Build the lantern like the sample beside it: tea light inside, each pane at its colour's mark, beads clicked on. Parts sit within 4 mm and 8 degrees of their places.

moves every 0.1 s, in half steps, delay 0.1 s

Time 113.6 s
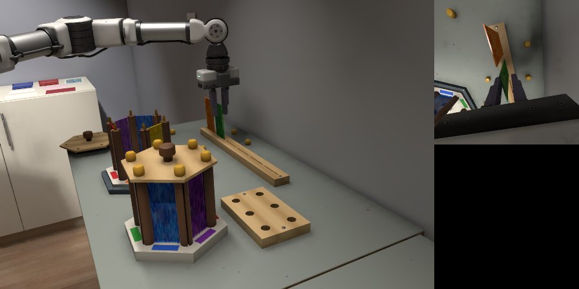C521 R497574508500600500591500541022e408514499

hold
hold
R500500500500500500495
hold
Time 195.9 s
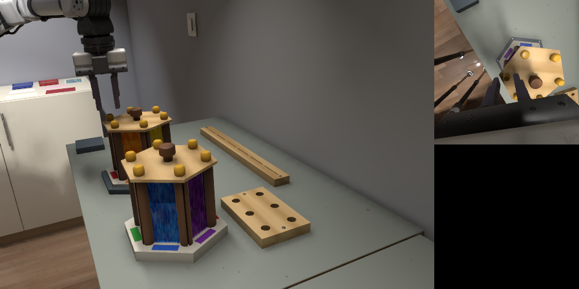C521 R432552462501600501597499523030e354498505

R501446587
R501450594
R502452592
R501460579499500502500
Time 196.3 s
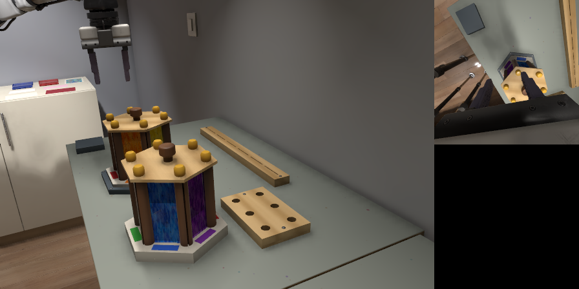C521 R433539481501600500597499523060e347496504

R501470560
R501482534
hold
hold
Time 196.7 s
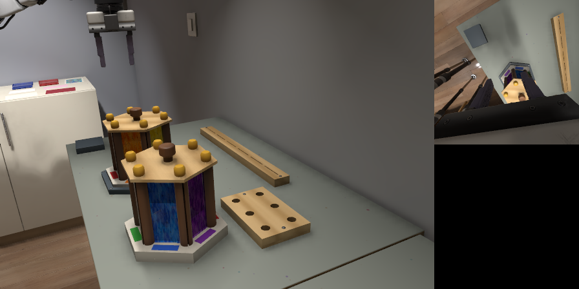C521 R433533492500600499597500523060e347496504

hold
R500502500
hold
R500502500
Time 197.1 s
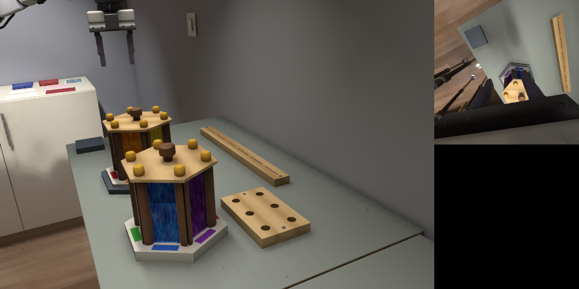C521 R433533492500600500597500523060e347496504

hold
hold
hold
hold
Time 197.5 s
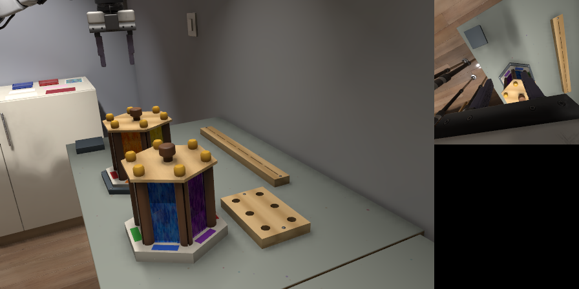C521 R433533492500600500597500523060e347496504

hold
